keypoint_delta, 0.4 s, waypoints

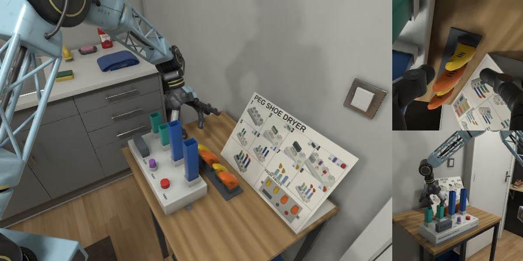R -32 604 735, 27 92 -28, 71 0 70, 63, tips 0 -44 176, 30 124 157, 0 42 178, -30 125 157. Base. Camera 753, -2 64 77, 100 3 0

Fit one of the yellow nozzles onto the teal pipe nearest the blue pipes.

R547600478497498494504499500t500500500i500500500m500500500 B500500500
